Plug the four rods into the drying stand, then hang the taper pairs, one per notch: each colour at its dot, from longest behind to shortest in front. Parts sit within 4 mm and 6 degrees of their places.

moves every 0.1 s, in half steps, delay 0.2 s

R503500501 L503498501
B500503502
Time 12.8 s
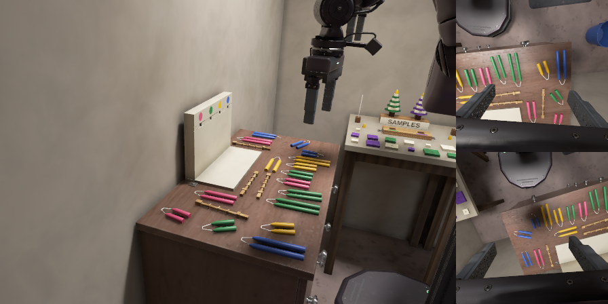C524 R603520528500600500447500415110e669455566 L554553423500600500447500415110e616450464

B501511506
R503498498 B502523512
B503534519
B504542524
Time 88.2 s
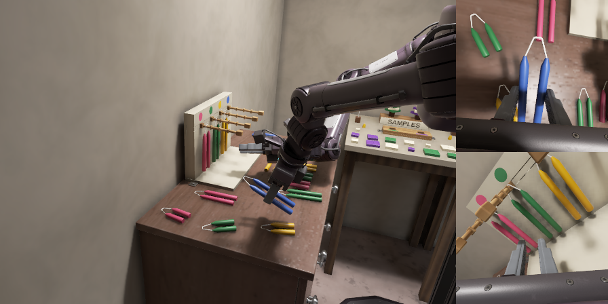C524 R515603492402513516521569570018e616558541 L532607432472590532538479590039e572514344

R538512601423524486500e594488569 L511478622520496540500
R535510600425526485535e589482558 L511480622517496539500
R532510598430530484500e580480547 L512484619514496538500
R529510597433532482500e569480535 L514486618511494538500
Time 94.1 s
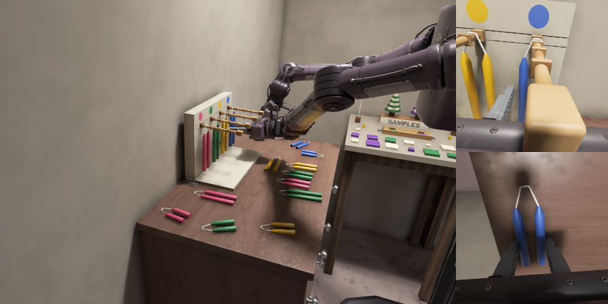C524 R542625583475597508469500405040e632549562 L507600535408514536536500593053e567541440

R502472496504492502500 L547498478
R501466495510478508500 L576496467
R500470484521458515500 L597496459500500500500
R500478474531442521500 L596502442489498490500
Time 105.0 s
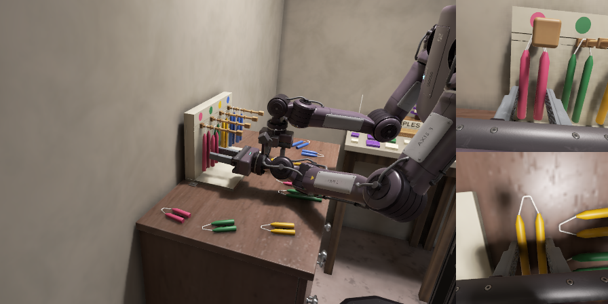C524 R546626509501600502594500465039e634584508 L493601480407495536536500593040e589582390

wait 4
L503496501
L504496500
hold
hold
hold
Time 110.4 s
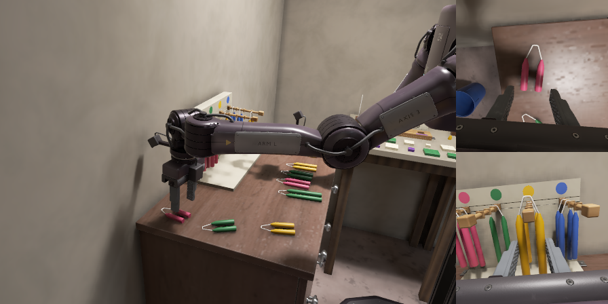C524 R522595509407497536536500593039e646584528 L477615426495600503550500587054e563559403

R450496521
R465502516
R484510508
R497516502
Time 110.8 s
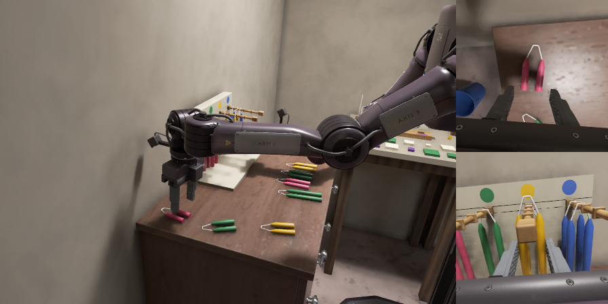C524 R509594514407497536536500593039e638582526 L477615426494600503550500587054e563559403

R501516502
R503510501
hold
hold
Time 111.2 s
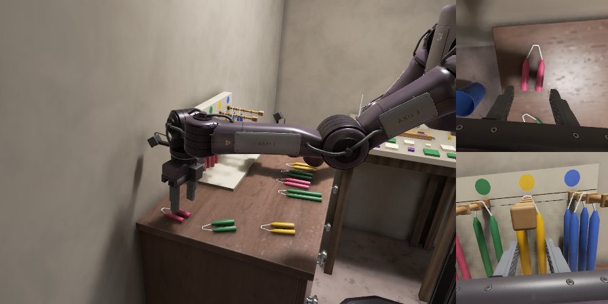C524 R507598515407497536536500593039e636582524 L477615425494600503550500587054e563559403

hold
hold
hold
R504498502
hold
hold
hold
R503498501500500500514
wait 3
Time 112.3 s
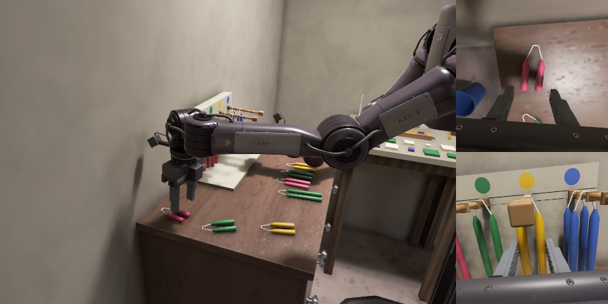C524 R507598515407497536536500593039e636582524 L477615425495600503550500587054e563559403

hold
hold
R518498496499500498500
R544500485497500495500
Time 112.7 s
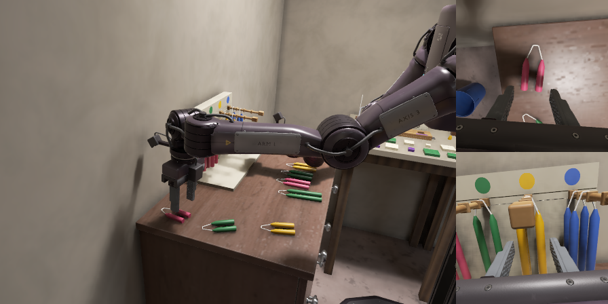C524 R507598515407497536536500593053e636582524 L477615425495600503550500587054e563559403

R564506475490500480500
R567516468480500460500
R563522461475500447500e524502520
R560524456473500441500e496490528
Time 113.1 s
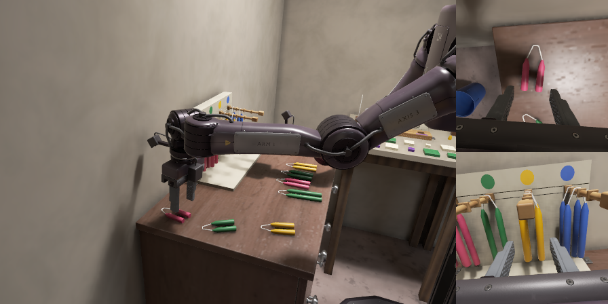C524 R517599511407510536536501593053e642583527 L477615425495600503550500587054e563559403

R558526453474500438500e478480530
R559528447472498435500e479486515
R566530443473498432500e494506483
R574528441473500430500e504528434
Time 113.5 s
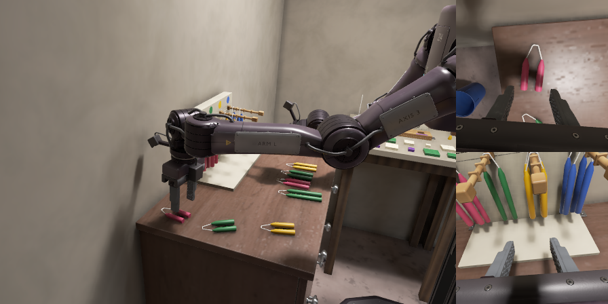C524 R530605500422555529537504593053e644581532 L477615426495600503550500587054e563559403

R578526436473500425500e503536390
R580526432473498425500e493530370
R571526440476496430500e481514378
R556524454480496440500e473500399
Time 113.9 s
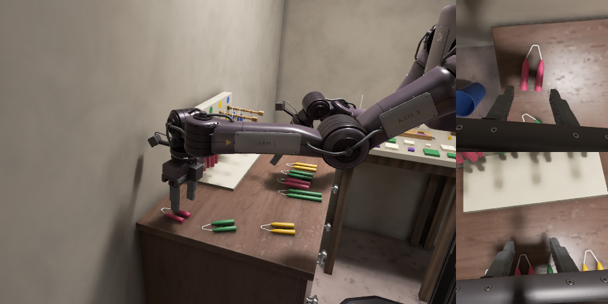C524 R545611487462592513538502593053e643585521 L477615426494600503550500587054e563559403

R536516471486498457500
R519508489493500481500
R506500499
R503498501500500500500
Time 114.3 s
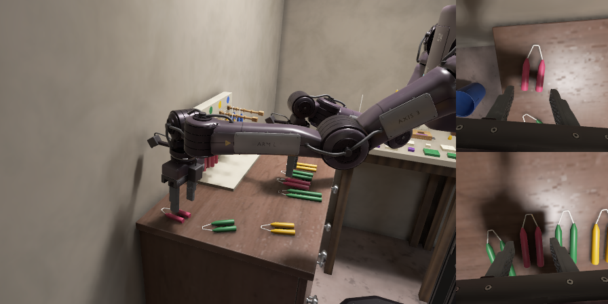C524 R555616478500600500536500593053e640587501 L477615425495600503550500587054e563559403

R503498501
R504508500
R508526498
R510536496
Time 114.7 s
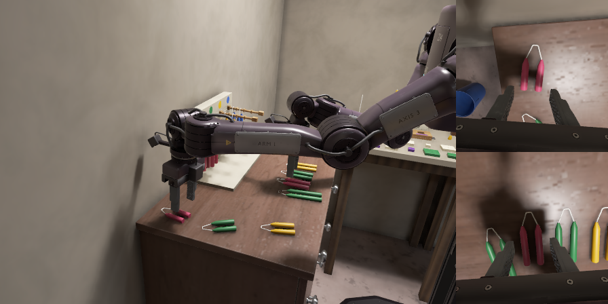C524 R556616478500600500536500593053e640587500 L477615426495600503550500587054e563559403

R506534499
R503526501
R503518501
R503508501
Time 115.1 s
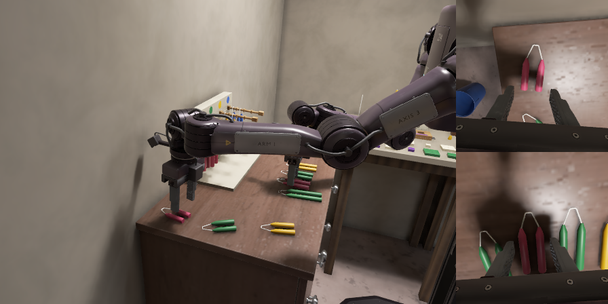C524 R557624477500600500536500593053e642587500 L477615425494600503550500587054e563559403

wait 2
R503498501500500500460
R503498501500500500460
R501498502500500500460
hold
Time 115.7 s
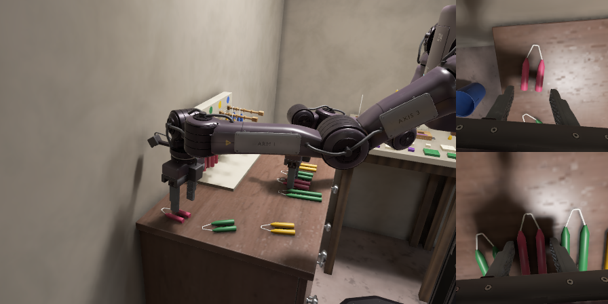C524 R557625477500600500536500593053e643588500 L477615425495600503550500587054e563559403

R503500501500500500460
R503500501500500500490
R503500501500500500490
R503500501500500500490
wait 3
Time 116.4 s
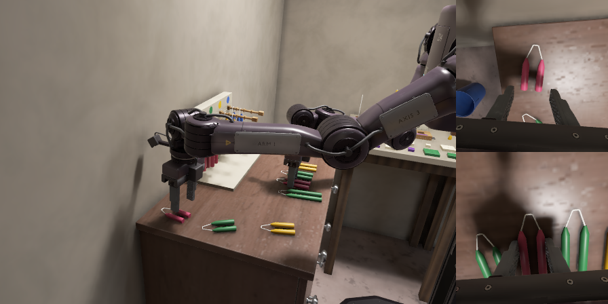C524 R557625477501600500536500593039e643588500 L477615426495600503550500587054e563559403

hold
R500476500501500506500
R495454499507500515500
R476440491516500535500
R458436486527500552500
R446436481530500561500
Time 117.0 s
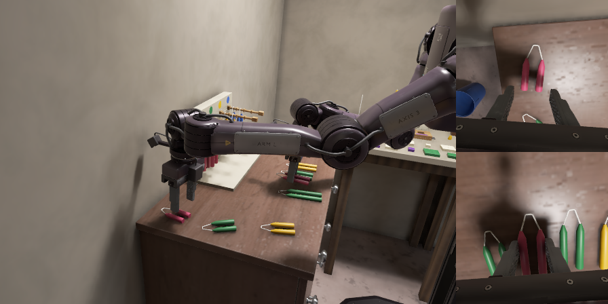C524 R556621477495600502536499593039e642588502 L477615425495600503550500587054e563559403

R441442480530498564500
R441448480527498563500
R443450483524498563500
R444452485520498560500
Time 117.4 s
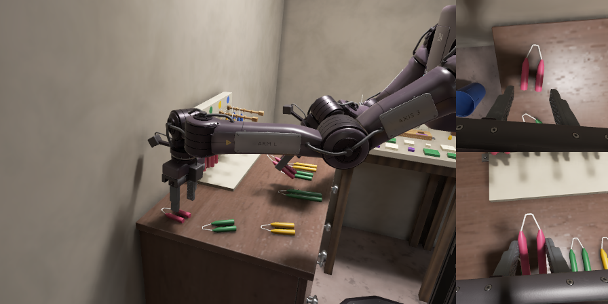C524 R543606472449582526537494593039e631580523 L477615426494600503550500587054e563559403

R446456488519496558500
R445458491520496560500
R442458498520496563500
R445464506518496557500
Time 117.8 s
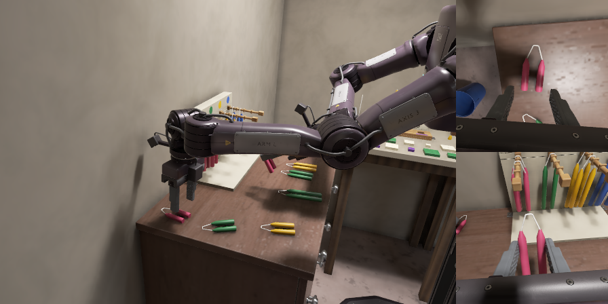C524 R530596469418545535538497593039e606552533 L477615425494600503550500587054e563559403

R455472511514498546500
R475482508508500525500
R495492503502500508500
hold
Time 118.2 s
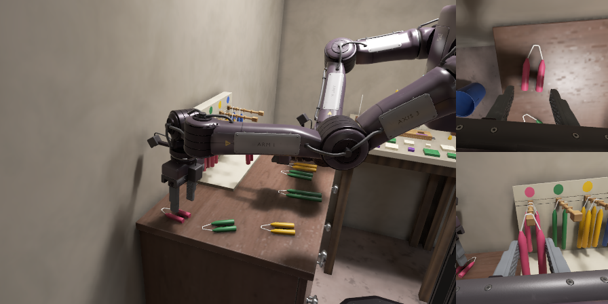C524 R518589470407506536536500593039e593531517 L477615425495600503550500587054e563559403

R505500501
hold
hold
hold
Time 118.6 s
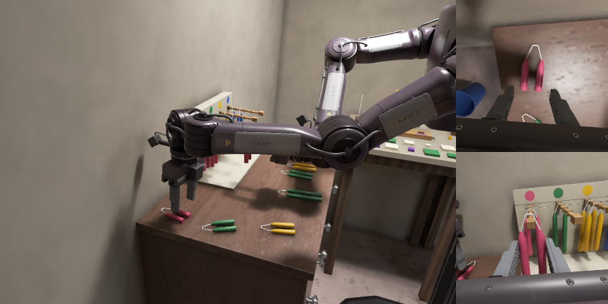C524 R518589470407505536536500593039e592530515 L477615426494600503550500587054e563559403

R503500501
hold
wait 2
R490496506 L502526503500502500500
R475496513501500502500 L500552504500504500500e484478486
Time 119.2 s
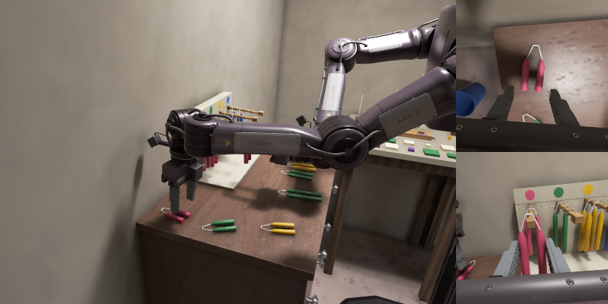C524 R518590470407505536536500593039e592530515 L477615425494600503550500587054e563559403

R460496520502500503500e505520501 L500548500e485480488
R451496523501500506500 L503528498500500500460e491488494
R446494523502500508500 L505512501500500500460
R450494521502498508500 L505500501501500502460
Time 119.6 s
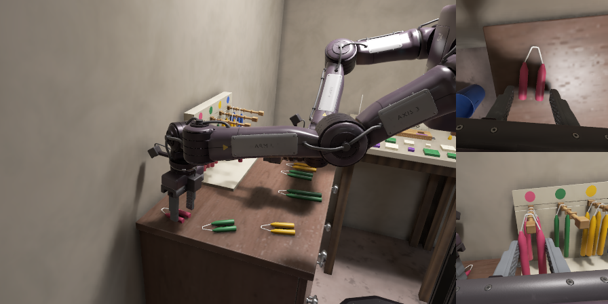C524 R512589472407504536536500593039e593532515 L476623426495600503551500586054e561557401

R467502515
R486510508 L506496499500500500500
R497516502500500500500 L504496500500500500460
R498516501
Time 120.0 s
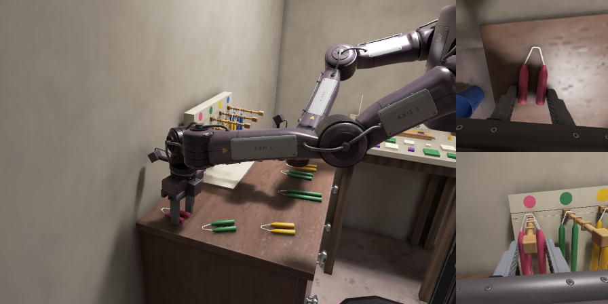C524 R501589477407499536536500593039e593535514 L476625426494600503551500586041e561558401

R500510500
hold
R504498502
hold
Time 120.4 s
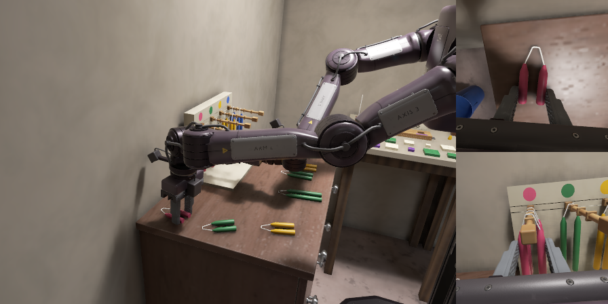C524 R500593477407499536536500593039e594538513 L476625426495600504551500586040e561557401

hold
hold
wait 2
R504496502 L508496502
hold
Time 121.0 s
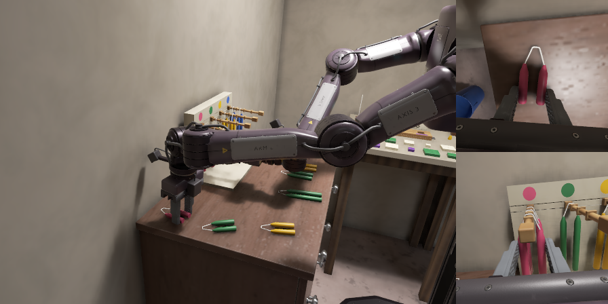C524 R500593477407499536536500593039e594538513 L476625426495600503551500586040e561557401

hold
hold
R503498501500500500514
hold
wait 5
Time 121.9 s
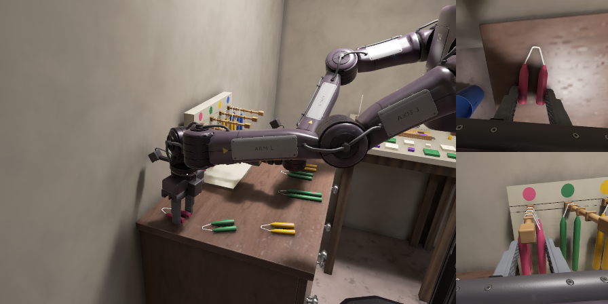C524 R500593477407499536536500593039e594538513 L476625426495600503551500586040e561558401

hold
hold
hold
R520496495 L504486502499500503500
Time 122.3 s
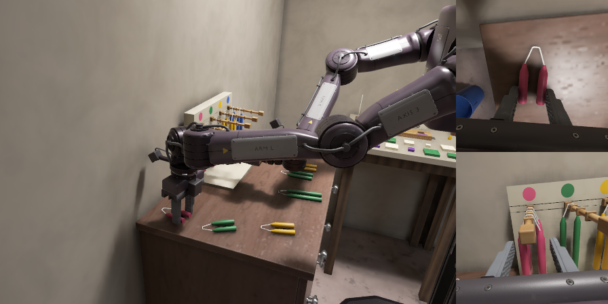C524 R500593477407499536536500593053e594538513 L476625426495600503551500586040e561558401

R549496484 L503466505501500506500
R574500478498500492500 L506456513505498516500
R585502478493500481500 L509458523508496528500
R589506492485500464500 L516464530512496539500
